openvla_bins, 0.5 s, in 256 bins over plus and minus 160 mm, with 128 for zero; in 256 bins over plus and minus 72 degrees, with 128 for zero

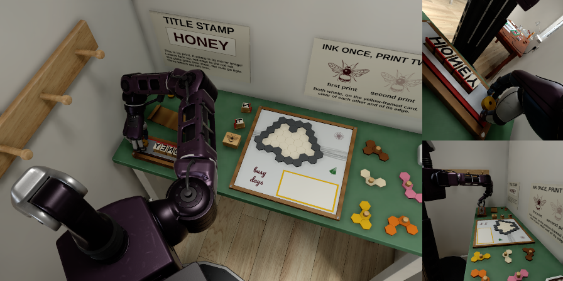R -220 6 1144, 11 54 84, -18 84 -51, 29, tips 12 18 105, 20 60 105, 5 60 105, -8 34 55, -18 33 50. Base. Camera 980, -10 -54 -84

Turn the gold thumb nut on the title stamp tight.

128 128 128 130 134 139 50 128 135 128 128 121 128 128 122 128 128 128 128 128 128 128 128 128 128
